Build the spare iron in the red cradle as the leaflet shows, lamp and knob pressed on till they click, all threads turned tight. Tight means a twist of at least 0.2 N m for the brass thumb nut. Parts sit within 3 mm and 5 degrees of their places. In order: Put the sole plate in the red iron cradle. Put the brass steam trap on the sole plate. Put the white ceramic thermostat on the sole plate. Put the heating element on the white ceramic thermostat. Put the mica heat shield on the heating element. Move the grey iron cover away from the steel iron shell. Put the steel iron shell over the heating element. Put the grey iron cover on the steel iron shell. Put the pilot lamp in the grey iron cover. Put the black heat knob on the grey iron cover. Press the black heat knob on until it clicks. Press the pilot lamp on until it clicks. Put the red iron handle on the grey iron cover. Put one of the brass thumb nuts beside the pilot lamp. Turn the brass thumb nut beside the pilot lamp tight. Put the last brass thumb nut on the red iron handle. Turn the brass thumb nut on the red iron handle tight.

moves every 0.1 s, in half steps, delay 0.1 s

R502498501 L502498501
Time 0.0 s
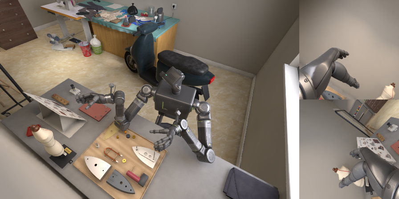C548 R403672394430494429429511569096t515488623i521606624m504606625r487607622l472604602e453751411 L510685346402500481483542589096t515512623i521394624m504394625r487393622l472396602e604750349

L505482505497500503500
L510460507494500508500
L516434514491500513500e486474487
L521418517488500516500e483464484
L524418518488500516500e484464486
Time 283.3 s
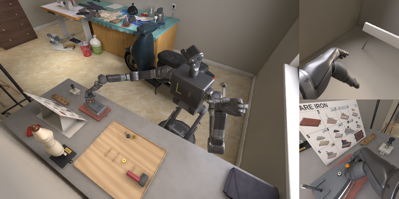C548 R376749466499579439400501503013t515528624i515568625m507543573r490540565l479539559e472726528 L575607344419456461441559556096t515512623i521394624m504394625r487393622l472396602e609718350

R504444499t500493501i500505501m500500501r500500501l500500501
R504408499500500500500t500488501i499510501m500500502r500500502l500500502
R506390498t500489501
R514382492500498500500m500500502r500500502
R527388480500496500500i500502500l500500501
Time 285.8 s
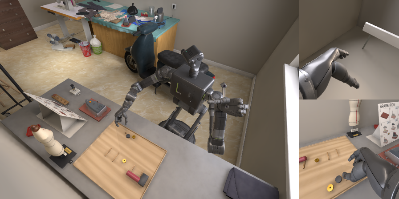C548 R456744401517579441404500473027t515517625i515576626m507543574r490540566l479539560e478743506 L575607344419456461441559556096t515512623i521394624m504394625r487393622l472396602e609717350

R538578473498496501500
R519568486
R505540496
R502516501500500500500
hold
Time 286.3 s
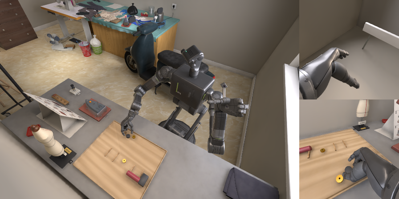C548 R465760394519579441405500470027t515517625i515576626m507543574r490540566l479539560e485750504 L575607344419456461441559556096t515512623i521394624m504394625r487393622l472396602e610718351

R501498502
hold
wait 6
R499498504
hold
hold
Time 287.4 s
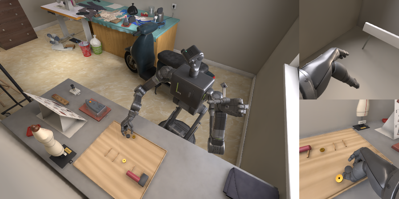C548 R465761394519579442405500470027t515517625i515576626m507543574r490540566l479539560e485751504 L575607343419456461441559556096t515512623i521394624m504394625r487393622l472396602e610718351

hold
R499516502
R499534504
R499540504
R501528502
R501514502
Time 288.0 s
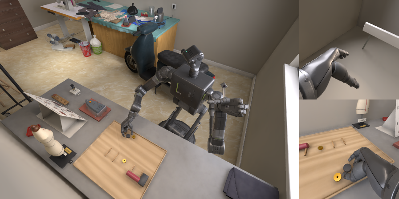C548 R464766395519579442405500470027t515517625i515576626m507543574r490540566l479539560e487752506 L575607344419456461441559556096t515512623i521394624m504394625r487393622l472396602e610718351

hold
hold
hold
Rt500504500i500497500
Rt500506500i500495500
Rt500506500i500495500
